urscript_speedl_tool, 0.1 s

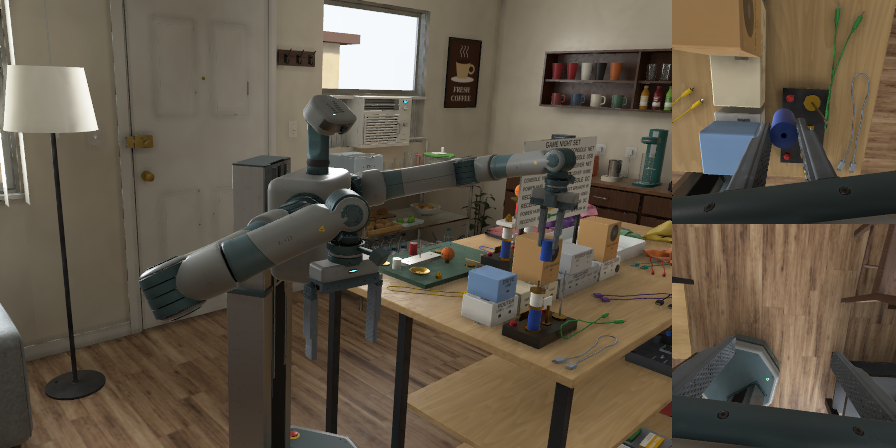R 26 479 981, 0 100 -1, -82 0 -57, 128. L 665 457 1658, -2 100 0, 78 2 -63, 33. Base. Camera 712, 1 24 97, 100 -3 0

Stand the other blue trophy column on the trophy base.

speedl(in_tool([0.000, 0.000, 0.000, 0.00, 0.00, 0.00]), a=5) # right
rq_move(0) # right
speedl(in_tool([-0.007, 0.090, -0.007, -0.03, -0.02, 0.08]), a=5) # left
rq_move(210) # left
set_base([0.000, 0.000, 0.00])
